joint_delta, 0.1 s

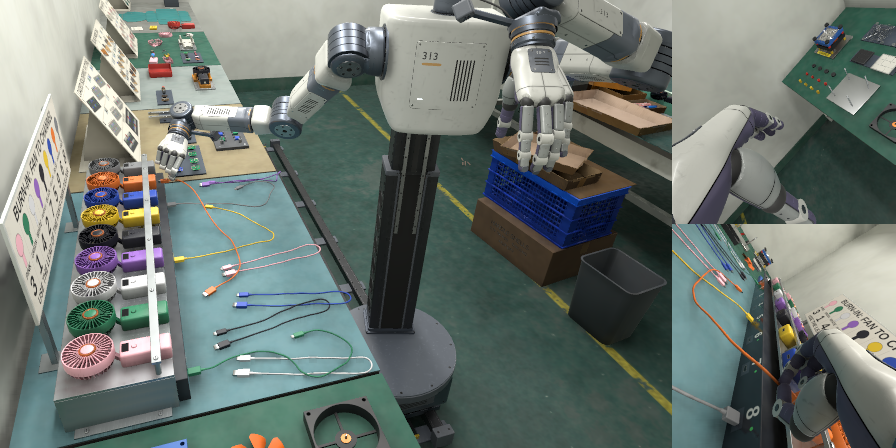R joints -37 23 98 58 100 -94 -118, -2 -702 98, 49 -27 -83, 87 24 44, 0, tips 17 39 107, 19 51 108, 7 45 64, -10 43 56, -22 41 52. L joints 104 12 -74 81 66 -96 64, 607 -15 498, 0 0 -100, -100 0 0, 96, tips 15 12 123, 21 -106 124, 4 -106 125, -13 -107 122, -28 -104 102. Torso joints 793. Base. Camera 1285 -321 791, -84 6 -54, 4 100 5

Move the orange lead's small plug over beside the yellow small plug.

R506526513421533462473500t501505497i501496497m500500500r499500500l500500500 L500499500499500500500500 B500500500
